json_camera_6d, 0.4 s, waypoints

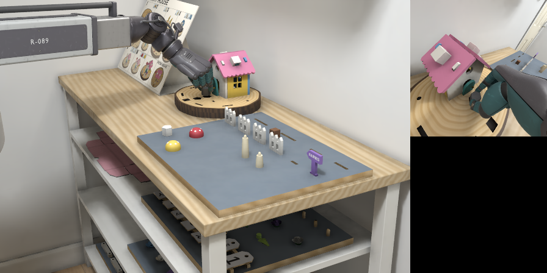R 2 -142 1616, 26 73 64, 82 19 -54, 3, tips 16 30 122, 16 62 122, 7 33 70, -8 28 65, -17 31 57. Base. Camera 505, -3 -93 -36
{"arm": {"position": [0.002, -0.142, 1.616], "rotation": [0.517, -0.660, 0.545, 0.817, 0.189, -0.545], "gripper": 0.003, "thumb": [0.016, 0.030, 0.122], "index": [0.016, 0.062, 0.122], "middle": [0.007, 0.033, 0.070], "ring": [-0.008, 0.028, 0.065], "little": [-0.017, 0.031, 0.057]}, "base": [0.000, 0.000, 0.000]}

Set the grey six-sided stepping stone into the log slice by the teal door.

{"arm": {"position": [0.004, -0.141, 1.616], "rotation": [0.511, -0.661, 0.550, 0.821, 0.185, -0.541], "gripper": 0.000, "thumb": [0.017, 0.047, 0.116], "index": [0.019, 0.048, 0.118], "middle": [0.007, 0.032, 0.070], "ring": [-0.008, 0.029, 0.064], "little": [-0.016, 0.032, 0.057]}, "base": [0.000, 0.000, 0.000]}
